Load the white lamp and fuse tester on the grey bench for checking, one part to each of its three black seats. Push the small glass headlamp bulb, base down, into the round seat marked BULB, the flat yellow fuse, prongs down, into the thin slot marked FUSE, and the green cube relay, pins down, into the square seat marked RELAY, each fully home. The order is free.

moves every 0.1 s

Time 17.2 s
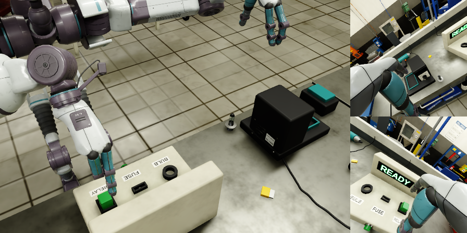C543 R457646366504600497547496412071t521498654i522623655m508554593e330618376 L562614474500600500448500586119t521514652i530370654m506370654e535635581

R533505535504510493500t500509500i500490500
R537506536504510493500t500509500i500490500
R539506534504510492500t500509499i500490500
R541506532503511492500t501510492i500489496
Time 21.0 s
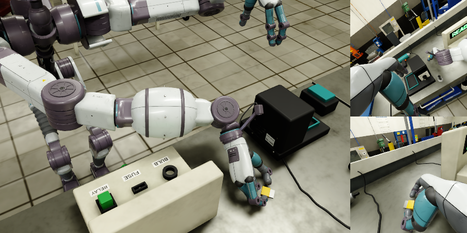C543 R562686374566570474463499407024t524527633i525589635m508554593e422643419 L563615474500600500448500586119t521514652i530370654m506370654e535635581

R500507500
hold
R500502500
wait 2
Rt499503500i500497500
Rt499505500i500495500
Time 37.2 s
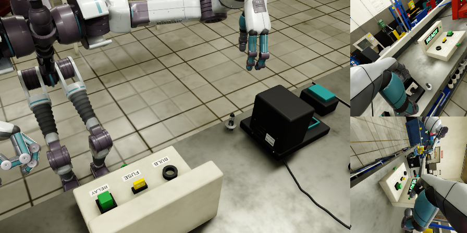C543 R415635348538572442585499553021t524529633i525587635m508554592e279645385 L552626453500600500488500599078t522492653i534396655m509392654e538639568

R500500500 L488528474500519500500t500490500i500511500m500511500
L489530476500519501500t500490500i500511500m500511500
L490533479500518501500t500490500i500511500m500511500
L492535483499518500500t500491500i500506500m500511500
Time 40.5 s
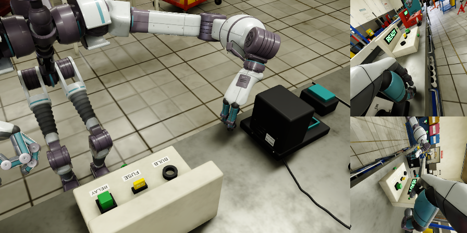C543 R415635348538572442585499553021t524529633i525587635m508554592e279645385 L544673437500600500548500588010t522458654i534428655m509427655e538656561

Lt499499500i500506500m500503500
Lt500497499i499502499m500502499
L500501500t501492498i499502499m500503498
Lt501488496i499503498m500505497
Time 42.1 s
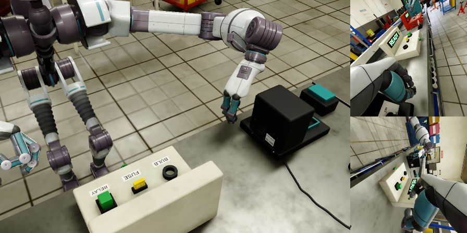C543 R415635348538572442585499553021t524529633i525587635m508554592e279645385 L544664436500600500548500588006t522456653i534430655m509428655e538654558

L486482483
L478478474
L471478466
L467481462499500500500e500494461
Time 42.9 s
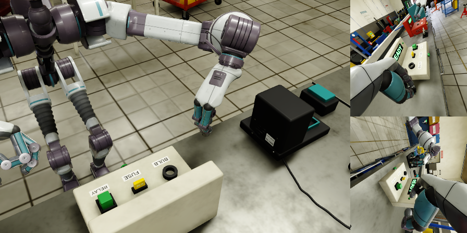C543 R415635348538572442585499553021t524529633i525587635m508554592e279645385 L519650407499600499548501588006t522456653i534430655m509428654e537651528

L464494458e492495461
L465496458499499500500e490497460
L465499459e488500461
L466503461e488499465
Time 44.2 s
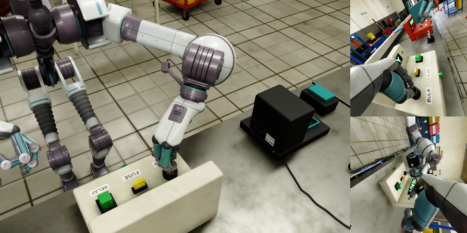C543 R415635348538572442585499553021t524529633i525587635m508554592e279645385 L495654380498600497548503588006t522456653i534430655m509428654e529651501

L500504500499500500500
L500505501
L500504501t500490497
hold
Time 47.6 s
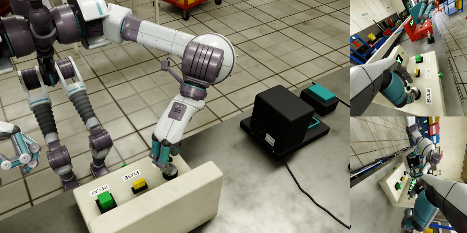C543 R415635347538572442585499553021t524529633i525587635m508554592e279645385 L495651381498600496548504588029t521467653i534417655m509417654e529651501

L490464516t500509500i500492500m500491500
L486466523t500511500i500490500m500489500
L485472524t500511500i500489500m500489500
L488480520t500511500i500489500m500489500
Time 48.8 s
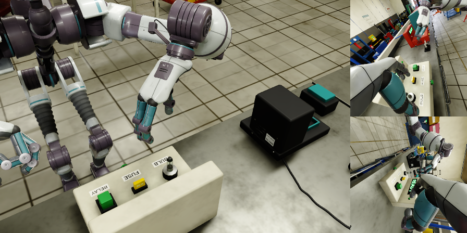C543 R415635348538572442585499553021t524529633i525587635m508554592e279645385 L488634392499600496547504588093t521499653i534386655m509385654e531643505

hold
hold
hold
hold
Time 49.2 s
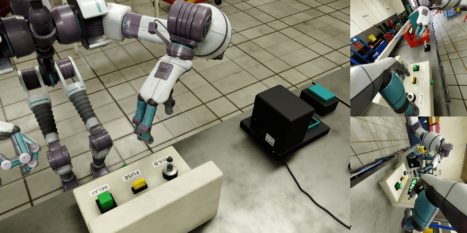C543 R415635348538572442585499553021t524529633i525587635m508554592e279645385 L488634392499600496547504588093t521499653i534386655m509385654e531643505

hold
hold
hold
hold
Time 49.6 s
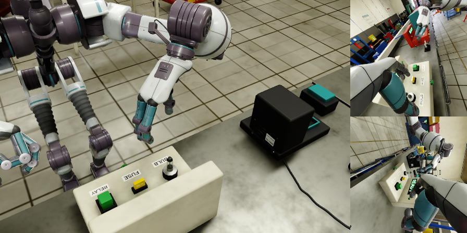C543 R415635348538572442585499553021t524529633i525587635m508554592e279645385 L488634392499600496547504588093t521499653i534386655m509385654e531643505

done
